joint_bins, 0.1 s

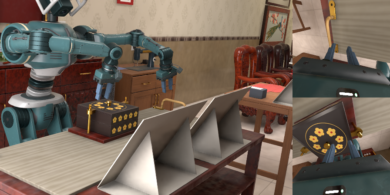R joints 99 24 -99 91 -69 88 -107, 429 -65 1026, -23 3 -97, -14 -99 0, 41. L joints 109 68 -116 97 79 -91 13, 445 464 1000, -3 34 -94, -27 -91 -32, 36. Torso joints 434. Base. Camera 1483 -1350 1406, -53 82 -22, 83 56 9

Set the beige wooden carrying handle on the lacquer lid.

130 147 127 139 124 127 132 95 121 122 123 112 119 126 131 83 128 128 128 128
